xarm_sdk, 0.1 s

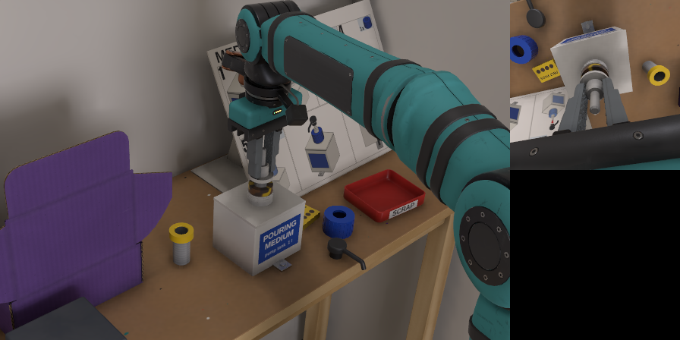R 627 -306 963, 0 1 -100, 17 99 1, 20. Camera 20 561 1639, 49 -68 -54, -79 -61 5
arm.set_servo_cartesian([627.1, -305.9, 963.2, 179.7, -0.2, 170.1])
arm.set_gripper_position(156)

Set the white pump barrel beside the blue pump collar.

arm.set_servo_cartesian([625.9, -307.5, 1002.8, 179.7, -0.2, 170.1])
arm.set_gripper_position(80)
